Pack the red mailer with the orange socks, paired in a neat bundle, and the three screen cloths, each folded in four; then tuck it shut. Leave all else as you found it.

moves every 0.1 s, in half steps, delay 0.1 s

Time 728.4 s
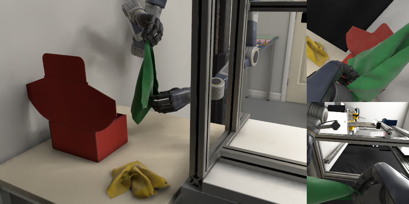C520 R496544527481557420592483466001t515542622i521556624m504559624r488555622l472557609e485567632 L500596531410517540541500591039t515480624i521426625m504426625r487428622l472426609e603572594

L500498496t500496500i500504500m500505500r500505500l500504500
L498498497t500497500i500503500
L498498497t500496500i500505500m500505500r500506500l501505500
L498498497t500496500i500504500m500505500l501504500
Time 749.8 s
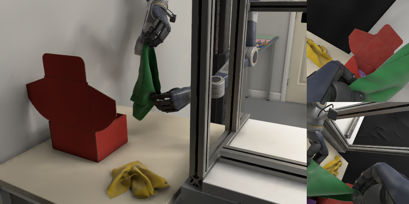C520 R496545529440571465561512421001t515542622i521556624m504559624r488555622l472557609e489561610 L500596527410520538538500592000t515462626i522448626m503451626r487453621l472451610e601572594

hold
R503496501500498500500
L502500503500502500500
hold
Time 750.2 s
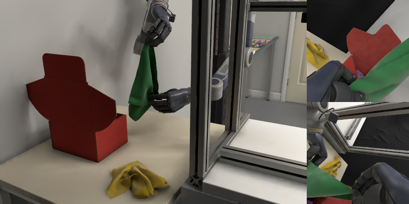C520 R497544527440570463563514424001t515542622i521556624m504559624r488555622l472557609e489561609 L498596527410518539540500592000t515462626i522448626m503451626r487453621l472451610e597572594

hold
hold
hold
hold
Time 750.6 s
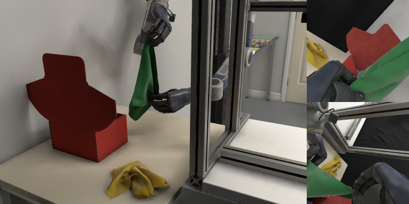C520 R497544527440570462563514424001t515542622i521556624m504559624r488555622l472557609e489560608 L498596527410518540541499591000t515462626i522448626m503451626r487453621l472451610e597572593

hold
R502500503 L502498503
hold
R502498503
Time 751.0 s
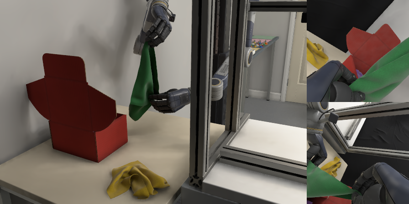C520 R497544528440570463563514424001t515542622i521556624m504559624r488555622l472557609e489561609 L498596527410518540541499591000t515462626i522448626m503451626r487453621l472451610e597572594

L499498503
hold
hold
hold
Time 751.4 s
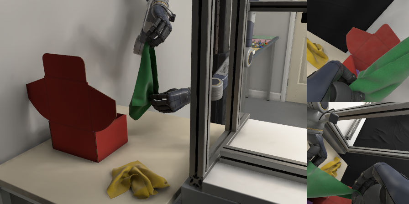C520 R497544528440570462563514424001t515542622i521556624m504559624r488555622l472557609e489561609 L498596527410518540541499591000t515462626i522448626m503451626r487453621l472451610e597572594

hold
hold
hold
hold
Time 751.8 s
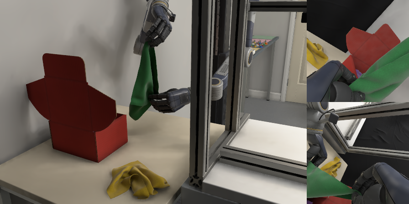C520 R497544528440570462563514424001t515542622i521556624m504559624r488555622l472557609e489561609 L498596527410518540541499591000t515462626i522448626m503451626r487453621l472451610e597572594

hold
hold
hold
hold
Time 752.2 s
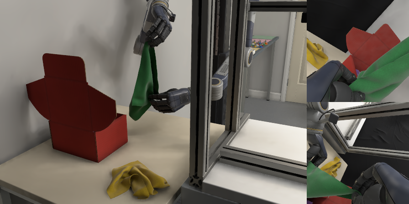C520 R497544528440570463563514424001t515542622i521556624m504559624r488555622l472557609e489561609 L498596527410518540541499591000t515462626i522448626m503451626r487453621l472451610e597572594

hold
hold
hold
hold
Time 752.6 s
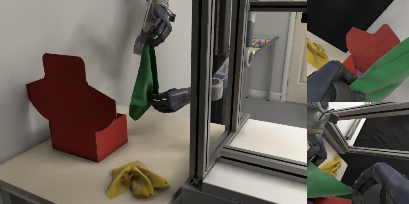C520 R497544528440570463563514424001t515542622i521556624m504559624r488555622l472557609e489561609 L498596527410518540541499591000t515462626i522448626m503451626r487453621l472451610e597572594

hold
hold
hold
hold
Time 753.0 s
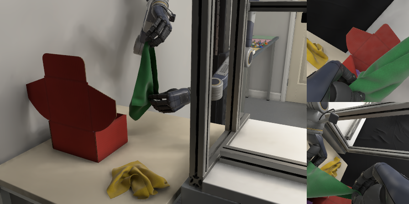C520 R497544528440570463563514424001t515542622i521556624m504559624r488555622l472557609e489561609 L498596527410518540541499591000t515462626i522448626m503451626r487453621l472451610e597572594

hold
hold
hold
hold
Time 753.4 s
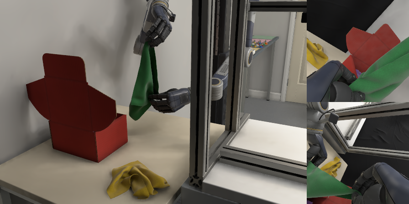C520 R497544528440570463563514424001t515542622i521556624m504559624r488555622l472557609e489561609 L498596527410518540541499591000t515462626i522448626m503451626r487453621l472451610e597572594

hold
L503498505i499508497m501505498
L504498507t501489496i499506498m501503498r500498500l500499500
L505500509t501499498i500495500m500494499r500492500l500493500
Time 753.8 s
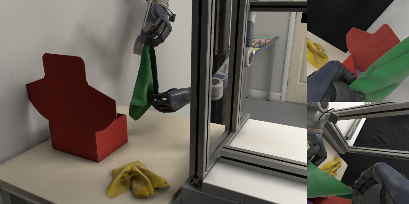C520 R497544528440570463563514424001t515542622i521556624m504559624r488555622l472557609e489561609 L498596528410518540541499591000t515462626i522448626m504451626r487453621l472451610e597572594

L505500509t500498499i499499499m500496499r500493500
L504498507t500508499i499490499m500488499r500487501l500489500
L502498508t500504500i500495499m500494500r500495501l500495500
L503498510t500511499i500489499m500489499r500490500l500491500
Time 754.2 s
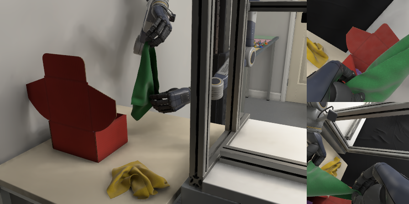C520 R497544528440570462563514424001t515542622i521556624m504559624r488555622l472557609e489561609 L499596529410518540541499591007t515464624i521442625m504442625r487442622l472441610e600572594

L503500510t500503500i500497500m500497500r500496500l501495500
L505500509t500509500i500492500m500492500r500490500l501491500
L504498507l500492500
L506498503
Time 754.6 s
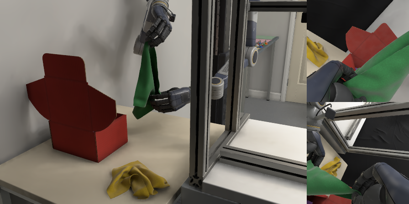C520 R497544528440570463563514424001t515542622i521556624m504559624r488555622l472557609e489561609 L499596530410518540541499591023t515472624i521434625m504434625r487433622l473432610e602572594

L507498501
L509498500
L508496498
L510496497
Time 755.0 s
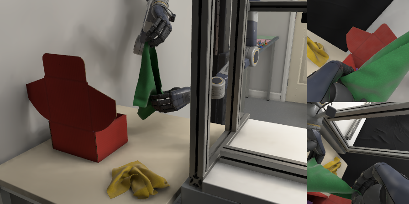C520 R497544528440570463563514424001t515542622i521556624m504559624r488555622l472557609e489561609 L501595530410518540541499591029t515476624i521431625m504431625r487430622l472428610e603572594

L508496498
L509498500
L507498501
L505498502
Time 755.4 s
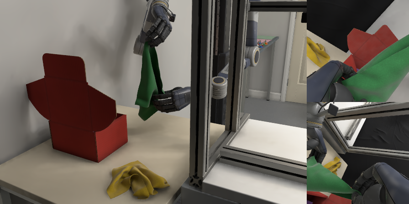C520 R497544528440570463563514424001t515542622i521556624m504559624r488555622l472557609e489561609 L503595529410518540541499591030t515476624i521431625m504431625r487430622l472428610e604572594

hold
hold
hold
hold
